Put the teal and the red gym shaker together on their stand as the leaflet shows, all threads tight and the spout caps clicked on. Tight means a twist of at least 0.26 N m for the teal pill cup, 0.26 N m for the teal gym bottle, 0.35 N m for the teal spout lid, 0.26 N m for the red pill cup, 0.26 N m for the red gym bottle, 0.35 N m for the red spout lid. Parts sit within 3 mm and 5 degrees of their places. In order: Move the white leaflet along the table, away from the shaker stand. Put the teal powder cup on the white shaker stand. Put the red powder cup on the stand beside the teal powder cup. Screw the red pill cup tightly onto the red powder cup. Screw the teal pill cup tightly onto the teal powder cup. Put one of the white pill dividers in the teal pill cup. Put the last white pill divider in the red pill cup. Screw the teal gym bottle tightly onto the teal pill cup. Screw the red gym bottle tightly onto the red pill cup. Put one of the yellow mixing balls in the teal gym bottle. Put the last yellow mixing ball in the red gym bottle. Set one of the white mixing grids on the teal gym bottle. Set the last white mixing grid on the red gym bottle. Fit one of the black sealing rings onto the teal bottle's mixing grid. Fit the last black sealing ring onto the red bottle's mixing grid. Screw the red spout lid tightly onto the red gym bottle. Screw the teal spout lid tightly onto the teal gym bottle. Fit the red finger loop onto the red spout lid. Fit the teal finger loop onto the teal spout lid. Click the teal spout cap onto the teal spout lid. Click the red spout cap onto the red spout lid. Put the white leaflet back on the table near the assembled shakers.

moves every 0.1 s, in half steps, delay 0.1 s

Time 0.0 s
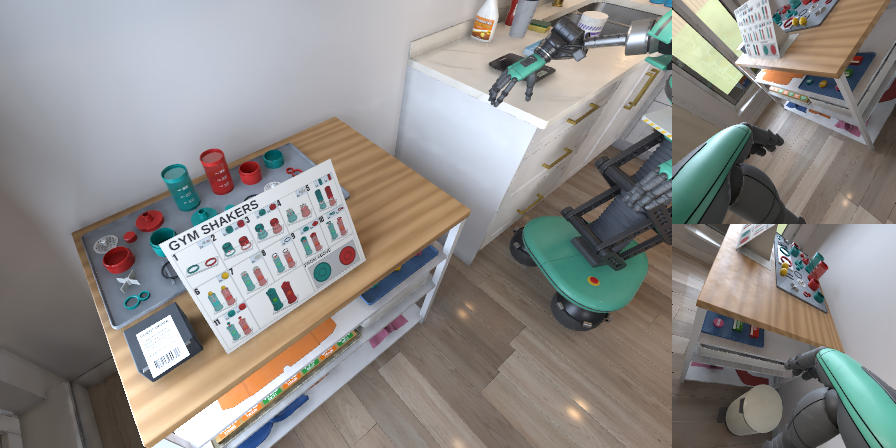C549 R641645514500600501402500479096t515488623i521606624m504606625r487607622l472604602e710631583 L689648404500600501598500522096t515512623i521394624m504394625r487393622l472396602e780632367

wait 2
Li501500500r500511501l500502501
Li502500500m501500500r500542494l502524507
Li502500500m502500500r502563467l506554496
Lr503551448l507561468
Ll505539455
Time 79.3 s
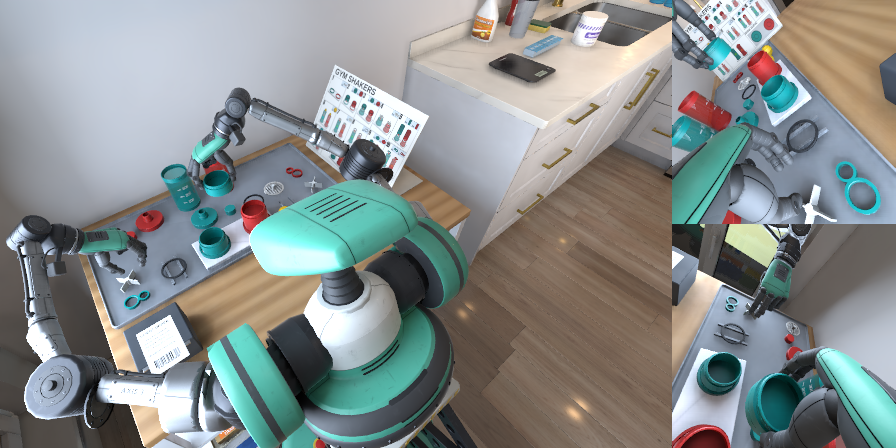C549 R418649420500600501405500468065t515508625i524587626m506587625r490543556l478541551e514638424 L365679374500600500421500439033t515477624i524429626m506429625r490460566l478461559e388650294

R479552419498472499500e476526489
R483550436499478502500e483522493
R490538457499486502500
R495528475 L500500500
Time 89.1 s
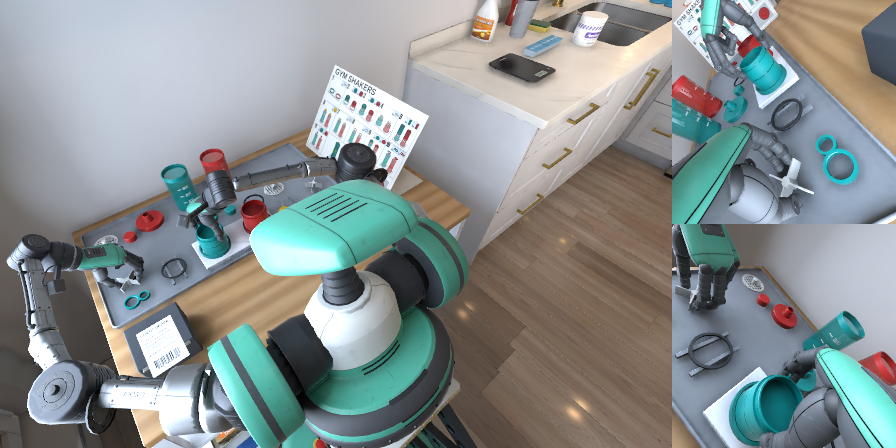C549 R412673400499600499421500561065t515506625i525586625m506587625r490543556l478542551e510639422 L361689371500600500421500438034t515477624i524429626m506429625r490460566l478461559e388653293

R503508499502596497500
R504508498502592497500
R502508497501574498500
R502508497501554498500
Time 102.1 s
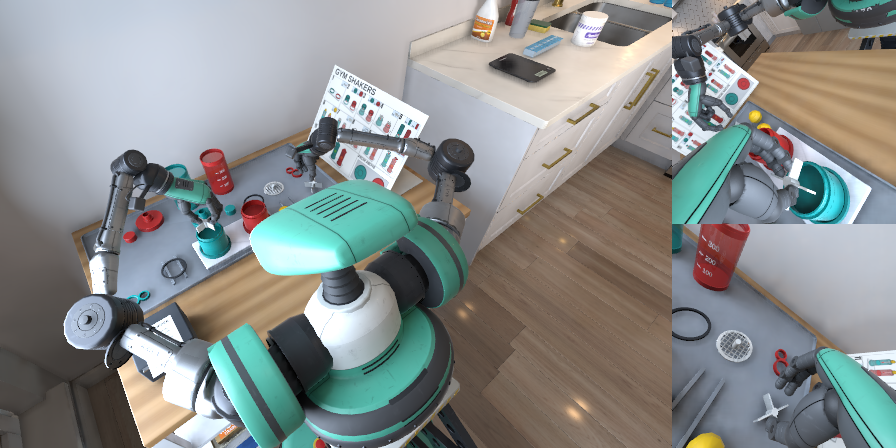C549 R476675460500600500441500581033t515523624i523571625m506571626r490541566l479539560e572642429 L414664400500600500403500477013t515467623i523439625m506438625r490458556l478459552e393644320

R521520519
R509510508
L498500499
hold
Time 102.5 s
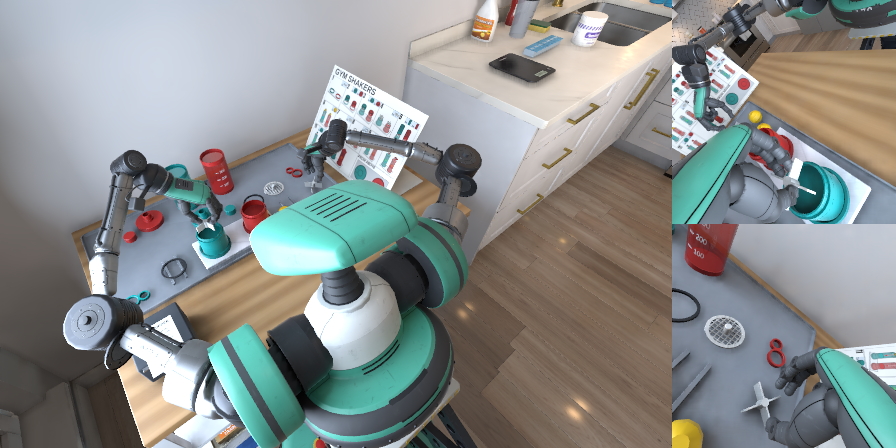C549 R480679464500600500440500580033t515523624i523571625m506571626r490541566l479539560e577645427 L413664400500600500403500477013t515467623i523439625m506438625r490458556l478459552e393644320

hold
R498498499 L501502498497500508500
R494500501 L504504498496500517500
R492508502 L506508499496502521500
R490516501 L504510501496502521500
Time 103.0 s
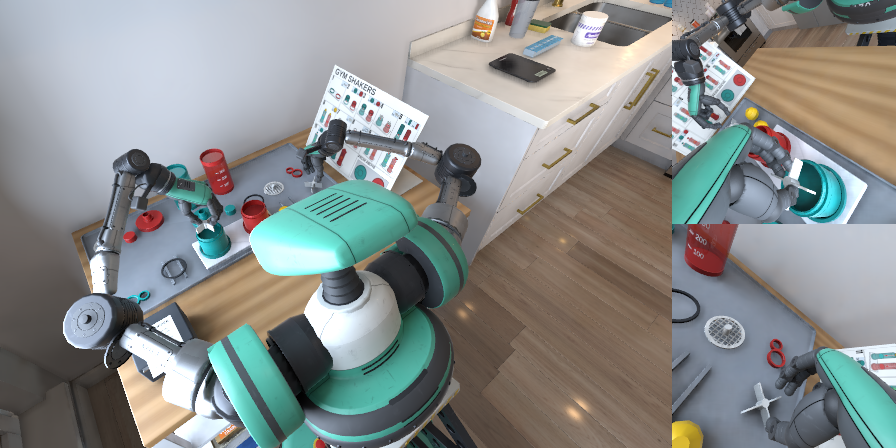C549 R480679464500600500440500580033t515523624i523571625m506571626r490541566l479539560e577645428 L413664400496600499403496477013t515467623i523439625m506438625r490458556l478459552e393643320

R492522502 L503512502496500514500
R494524501 L502510501498500506500t499488496i500505499r500499499
R497524501e500500500 L501508498501500503500
R498520499 L501506498
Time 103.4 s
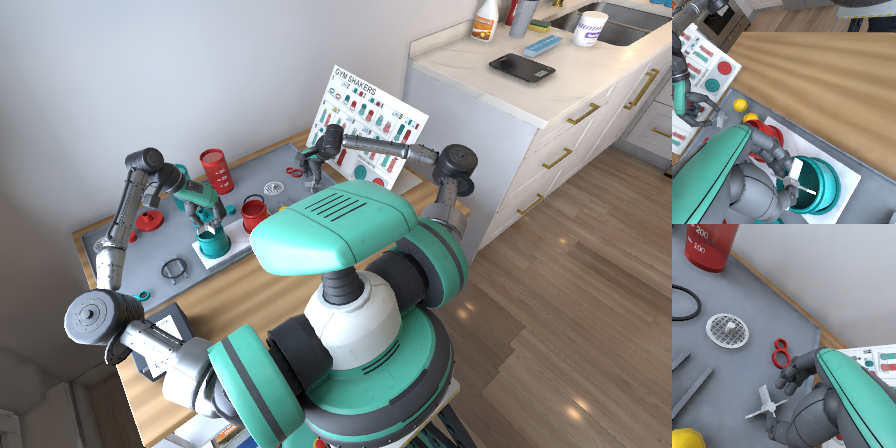C549 R478684464500600500440500580033t515523624i523571625m506571626r490541566l479539560e576646428 L413667400483599496404483478013t515467623i523439625m506438625r490458556l478459551e394642321

R501514498 L504504501
R503510499 L506502502
R502504501 L507500500
L507502500
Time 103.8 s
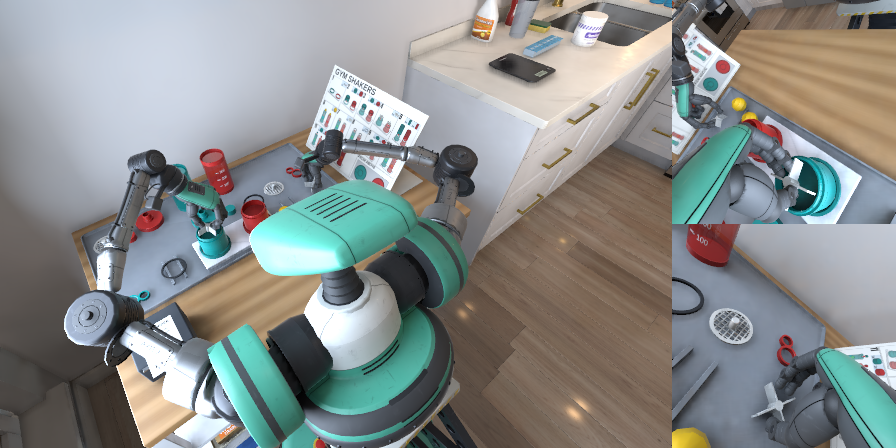C549 R478687464500600500440500580033t515523624i523571625m506571626r490541566l479539560e576646428 L414668400483598496404482478013t514467623i523440625m506438625r490457556l478459551e394643321

L503504499
L500506500499500497500
L497508501501500491500
L496508499503500488500
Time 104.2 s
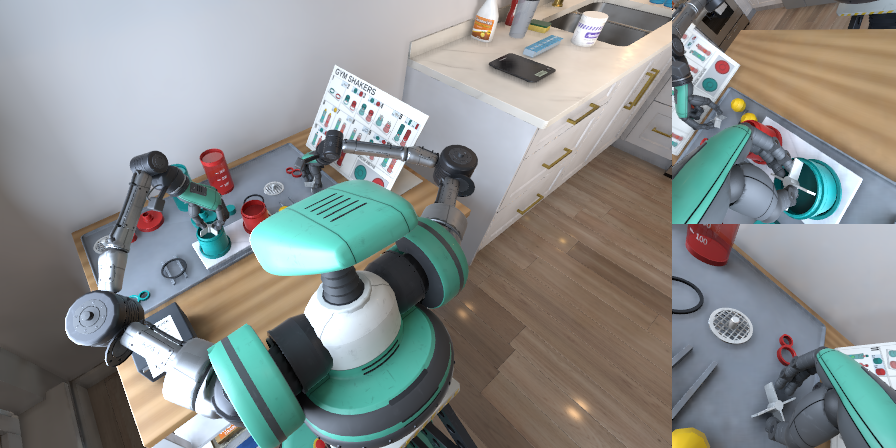C549 R478687464500600500440500580033t515523624i523571625m506571626r490541566l479539560e576646428 L415669400484599496404483478013t514467623i523440625m506438625r490457556l478459551e394643321

L492506497505500484500
L491506496505500482500
L492504497503500485500
L496502499502500489500
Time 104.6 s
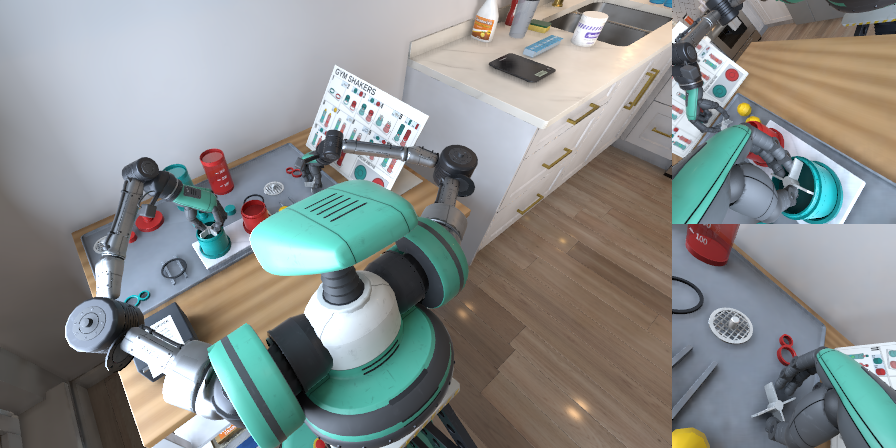C549 R478687464500600500440500580033t515523624i523571625m506571626r490541566l479539560e576646428 L414671400493600499403493478013t514467623i523440625m506438625r490457556l478459551e393647319

L498500499e499498494
hold
hold
hold
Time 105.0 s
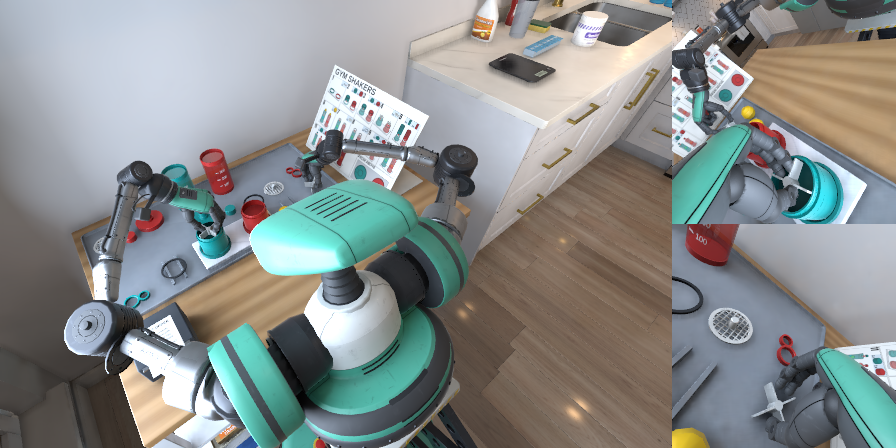C549 R478687464500600500440500580033t515523624i523571625m506571626r490541566l479539560e576646428 L413671400500600500403500478013t514467623i523440625m506438625r490457556l478459551e392647318

Rt500503500i500498500m500497499 L498500499t500491497i500504499m500505498
Rt500508500i500493500m500491499 L497498498t500497499i500501499m500502499
Rt500512500i500489500m500488500 Lt500501500i500499500m500499500
Rt500501500i501500500m501500500 Lt500501500i500498500
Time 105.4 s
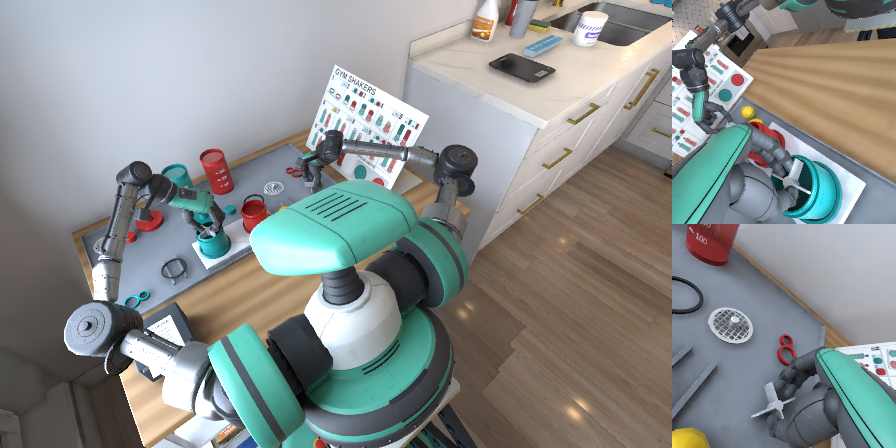C549 R478687464500600500440500580023t515527624i523566625m506565625r490541566l479539560e576646428 L413671399500600500403500478015t514468624i523440625m506438625r490457556l478459551e392647318

Rt500506498i500498499m500498499r500500499l500500499 L500500500t500502500i500498500m500498500
Rt501510497i499496499m500497498r500500497l500500497 L500498500t500502500i500497500m500498500
Rt501514496i499492498m499493498l501500497 L500490500t500504500i500496500m500496500
Rr500500497 L500480500t500502500
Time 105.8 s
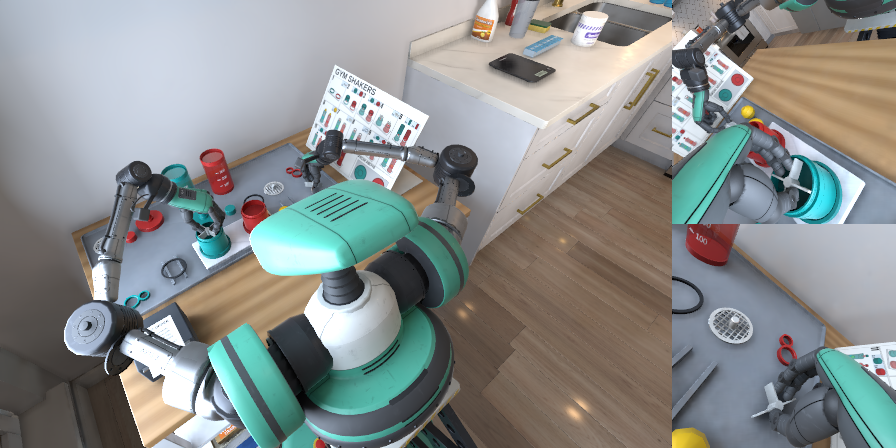C549 R478687464500600500440500580015t515533623i523563625m506563625r490541564l479539558e576646428 L413671399500600500403500478020t514470624i523436625m506435625r490457556l478459551e392647318

Rm500494498r500500497l501501498 L500470500t500503500i500496500r500502503l500501503
Rl500500498 L500466500m500499500r500502506
Ri499495499r500500497l500500498 L501472498m500499500r500502506
R500498500r500500497l500500498 L501480498r500500503l501502503
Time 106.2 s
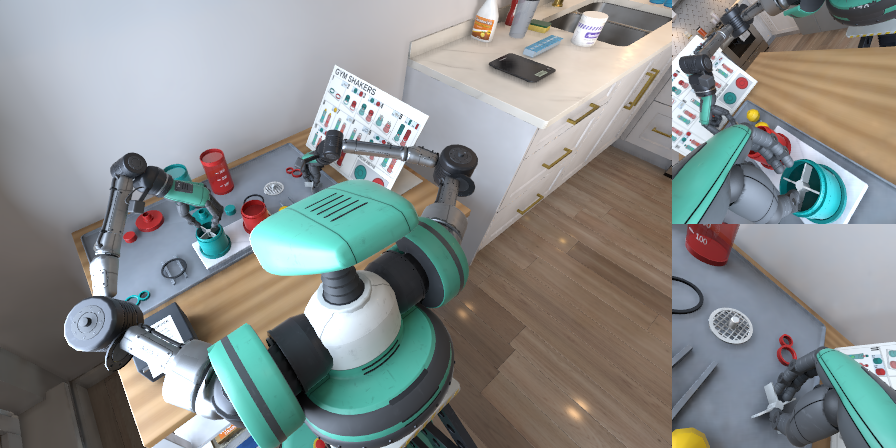C549 R478687464500600500440500580014t515533623i523562625m507562625r490541561l479540555e576646428 L413665400500600500403500478026t514473624i523432625m506432625r490459559l478459554e393645319

R500490500 Lt501501501r500500502l501502503
R501480498t501511497r500501497l500501498 L500496500r500500502l501501503
R501470498 Lr500501503
R498464499 Lr500500502l500500502
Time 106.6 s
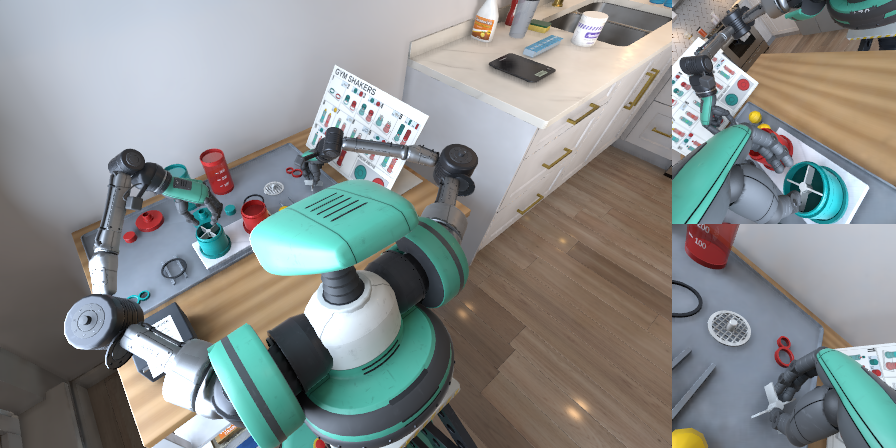C549 R478684464500600500440500580014t515533623i523562625m507562625r490541558l479540553e576645428 L413663399500600500403500478028t515475624i523432625m506432625r490460563l479461557e393644320

R498468499i500494498m499494498r499501499l500501499 Lr500500502
R500476500
Ll500500501
Rr500501499
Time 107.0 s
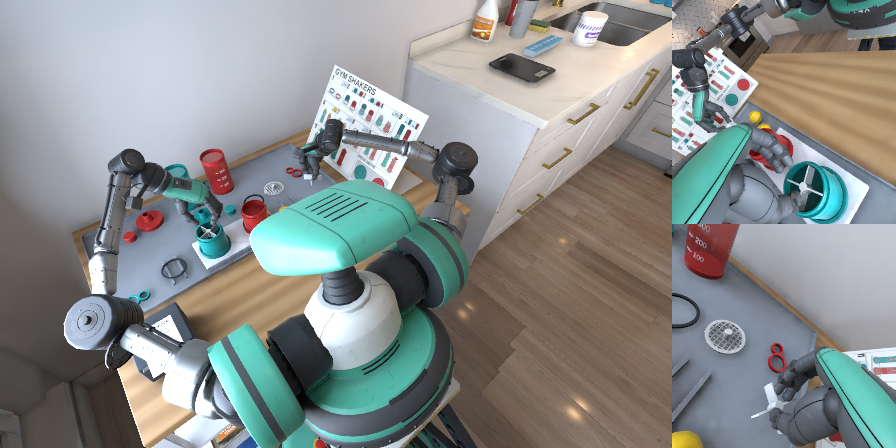C549 R478678464500600500440500580014t515533624i523562625m506562625r490542557l478541551e575644428 L413663399500600500403500478028t515475625i523432625m506432625r490460566l478461559e393644320

hold
hold
R492492490500502500500 L498488503500494500500t500506500i501494500m500494500
R483482479500504500500 L494478508500488500500t500511500i501489500m500489500
R468466465502508501500 L488468518500474500500t500516500i500484500m500484500
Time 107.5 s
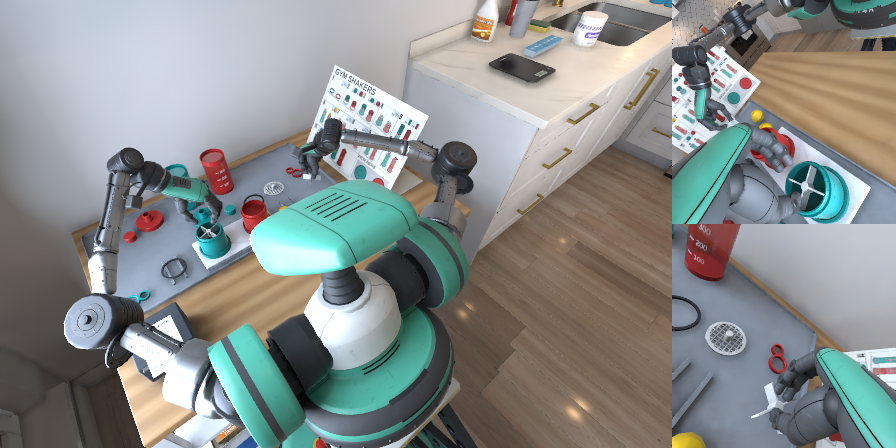C549 R476677463500600500441500581014t515533624i523562625m506562625r490543556l478541551e575643429 L412661400500600500403500475034t515477625i524429625m506429625r490460566l478461560e393644320

R455458449503514499500 L481466526500460500500t500518500i500483500m500483500e502476497
R440452434501518498500 L474468536500450500500t500518500i500483500m500482500e503474499
R431452426500520500500e417458510 L467474546500444500500t500515500i500485500m500485500e505478503
R429460422500520500500e410456503 L462482554500442500500i500491500e508482510
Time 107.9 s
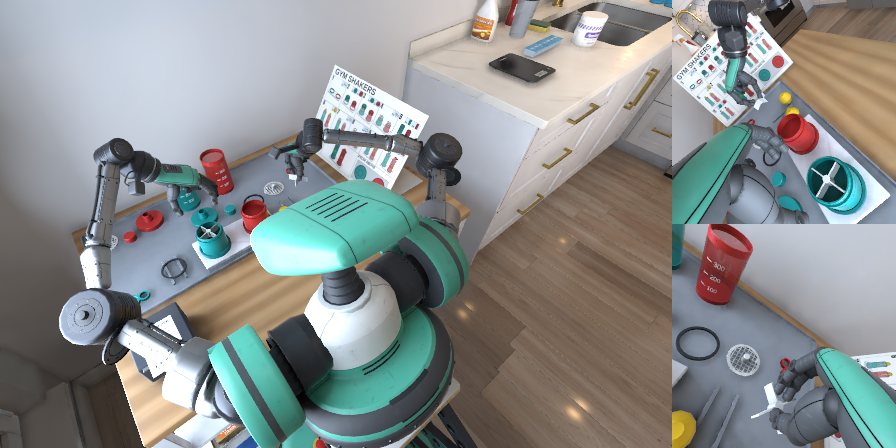C549 R466668451500600500450500587014t515533624i523562625m506562625r490543556l478541551e564639431 L408655407500600499416499446077t515499625i524407625m506407625r490460566l478461560e394639320

R430466420500520500500e404458497 L459484559502442501500e511482517
R427474418500520500500e397464489 L459486559502442501500e513482520
R427484418500520500500e394468483 L459488559502442501500e515482524
R433494427500518500500 L458486561502442501500e520480528
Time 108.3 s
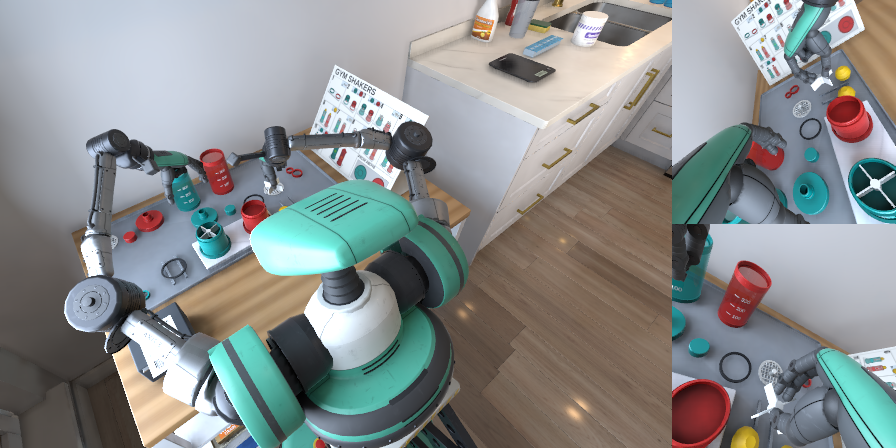C549 R450662434500600500464500593014t515533624i523562625m506562625r490543556l478541551e544630431 L399652419500600499447499415090t515505625i524401625m506401625r490460566l478461560e397635324

R444502436500516500500 L458488561502442501500e525476535
R460502455500510500500 L459488562502442501500
R477502473500504500500 L460490560502442501500
R491502489 L463496557499442502500
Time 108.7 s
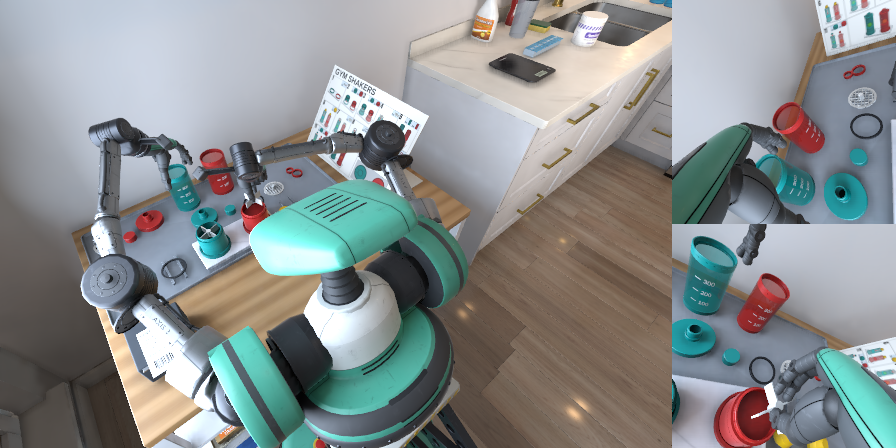C549 R439662422500600500473500596014t515533624i523562625m506562625r490543556l478541551e526626426 L389649432501600500488500401090t515505625i524401625m506401625r490460566l478461560e403630332

R498500496 L465504553499442502500
L472514542501448503500
L480520530501456503500
L485522519502468501500
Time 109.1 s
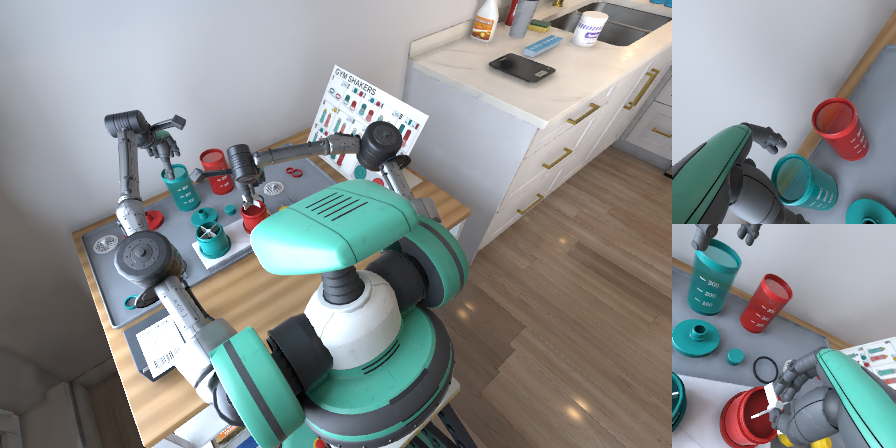C549 R438662421500600500474500596014t515533624i523562625m506562625r490543556l478541551e524626425 L383650442501600500528499404090t515505625i524401625m506401625r490460566l478461560e412628342

L491520513502482501500
L496514507
hold
hold
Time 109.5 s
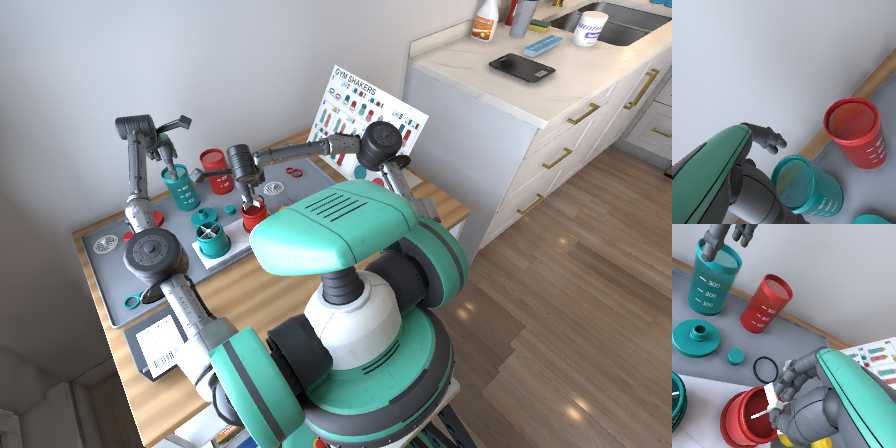C549 R438662421500600500473500596014t515533624i523562625m506562625r490543556l478541551e524626425 L381654445500600500539500408090t515505625i524401625m506401625r490460566l478461560e415629345

hold
R501502503494502498500 L497498501
R501506503486502496500 L496500502
R501510503480500494500 L495510504
R501512503479500496500 L492520502
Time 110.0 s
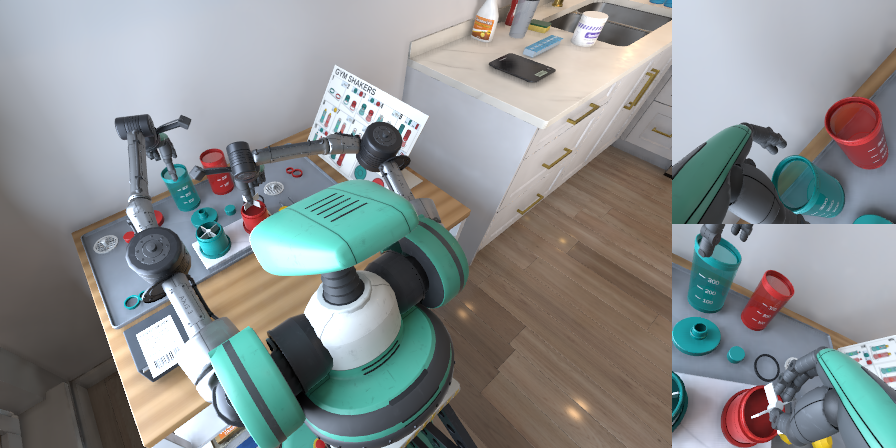C549 R438663421501600495474505596014t515533624i523562625m506562625r490543556l478541551e524627425 L380654445500600500538500408090t515505625i524401625m506401625r490460566l478461560e416630346

R499510502485500497500 L492526502
R499510502492500497500 L494526501
R500508500 L497526501
R500506500 L501524498
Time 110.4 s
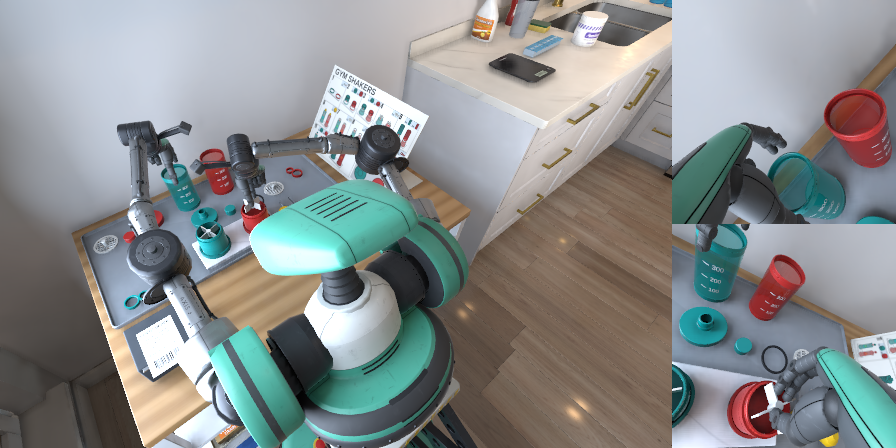C549 R438665421504599484474517595014t515533624i523562625m506562625r490543556l478541551e524629426 L379659446500600500538500408090t515505625i524401625m506401625r490460566l478461560e414632346

R501504503 L501518498
R499502504 L500510500
R498500506 L502504501
R499502504
